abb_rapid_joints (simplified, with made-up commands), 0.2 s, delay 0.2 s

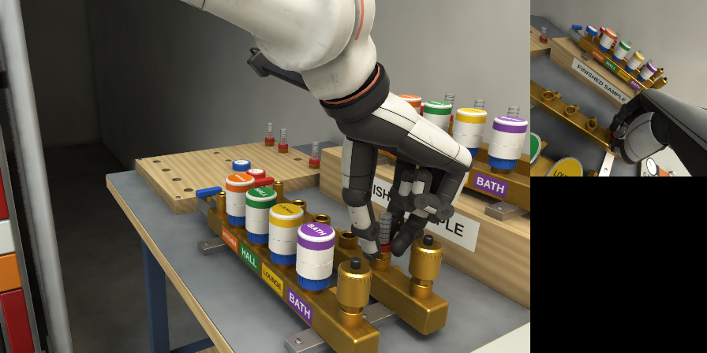R joints 45 19 92 19 47 -65, 589 -397 945, 2 0 -100, 98 -19 2, 11, tips 20 48 176, 34 81 178, 9 79 177, -14 61 79, -31 59 72. Torso joints 402. Base. Camera 153 -672 1202, 62 70 -34, 75 -66 2
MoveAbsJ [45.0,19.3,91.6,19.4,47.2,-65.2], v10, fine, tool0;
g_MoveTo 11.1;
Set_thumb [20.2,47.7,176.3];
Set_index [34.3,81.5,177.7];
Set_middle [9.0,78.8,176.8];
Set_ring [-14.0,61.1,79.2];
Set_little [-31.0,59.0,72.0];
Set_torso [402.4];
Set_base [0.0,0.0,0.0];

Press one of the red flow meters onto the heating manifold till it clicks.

MoveAbsJ [44.9,19.5,91.5,19.1,47.4,-65.0], v20, fine, tool0;
g_MoveTo 16.5;
Set_thumb [20.0,44.5,176.7];
Set_index [34.3,84.6,177.9];
Set_middle [9.1,81.9,176.9];
Set_ring [-14.2,61.3,78.6];
Set_little [-30.3,58.6,72.7];
Set_base [0.0,0.1,0.0];
